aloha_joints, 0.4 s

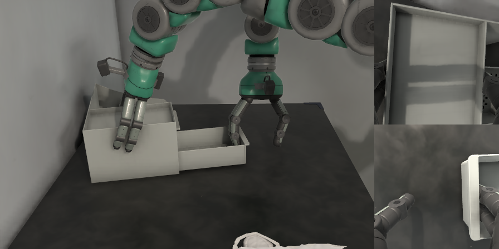R joints -14 16 13 21 -2 16 -19, 662 -110 33, 0 28 -96, 97 24 8, 72, tips 0 -39 147, 12 50 149, -12 50 149. L joints -9 30 -5 -4 -4 27 127, 938 -32 99, 41 -7 -91, 26 -94 20, 106, tips 0 61 146, 12 -60 147, -12 -62 147. Camera 689 698 441, 15 -90 -42, -99 -14 -5
[-0.150, 0.522, -0.094, -0.067, -0.065, 0.473, 2.214, 0.84, 0.000, 0.061, 0.146, 0.012, -0.060, 0.147, -0.012, -0.062, 0.147, -0.248, 0.274, 0.231, 0.359, -0.028, 0.285, -0.335, 0.57, 0.000, -0.039, 0.147, 0.012, 0.050, 0.149, -0.012, 0.050, 0.149]

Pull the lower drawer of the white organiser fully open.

[-0.141, 0.522, -0.096, -0.064, -0.055, 0.467, 2.211, 0.72, 0.000, 0.036, 0.148, 0.012, -0.038, 0.148, -0.012, -0.037, 0.149, -0.217, 0.258, 0.227, 0.387, -0.046, 0.267, -0.331, 0.78, 0.000, -0.060, 0.146, 0.012, 0.064, 0.144, -0.012, 0.065, 0.145]
